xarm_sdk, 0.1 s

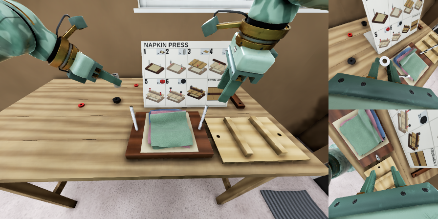R 496 -178 200, 20 2 -98, 94 -29 19, 42. L 595 143 191, 46 -53 -71, -76 -66 0, 22. Base. Head -3 41. Camera 247 -4 360, 75 -4 -66, -5 -100 0
right.set_servo_cartesian([496.1, -177.7, 200.2, 169.2, -4.3, 73.4])
right.set_gripper_position(328)
left.set_servo_cartesian([594.7, 143.3, 191.2, 179.8, -44.7, -48.9])
left.set_gripper_position(170)
base.move(0.0, 0.0, 0.0)
head.move(-2.9, 41.3)

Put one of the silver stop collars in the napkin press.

right.set_servo_cartesian([495.9, -177.7, 200.3, 169.1, -4.3, 73.4])
left.set_servo_cartesian([568.3, 128.2, 191.6, 179.3, -44.3, -53.5])
left.set_gripper_position(0)
